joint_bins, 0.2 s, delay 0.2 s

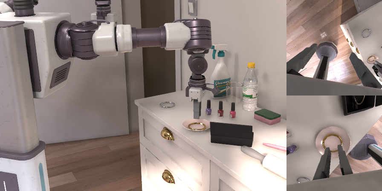R joints 95 71 -115 92 -70 1 19, 421 -499 50, 0 0 -100, -100 -2 0, 22. L joints 123 -12 -122 57 -75 48 156, 566 -45 309, 0 0 -100, 0 -100 0, 104. Torso joints 731. Camera -1066 -829 690, 88 33 -33, 34 -94 -4

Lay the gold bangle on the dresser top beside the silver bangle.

118 125 127 123 139 126 126 53 128 128 128 128 128 128 128 255 128
